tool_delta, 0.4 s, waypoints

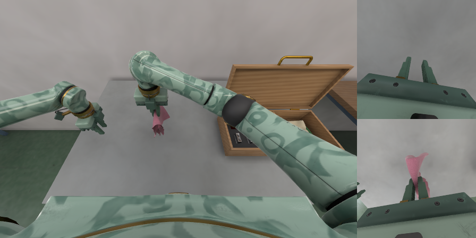R -95 396 313, 0 100 1, 100 0 1, 10. L -358 482 289, 0 100 -1, -8 1 100, 29. Base. Head 0 54. Camera 592, 0 81 58, 100 0 0

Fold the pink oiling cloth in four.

R500500498500500500496 L500500500 E499500
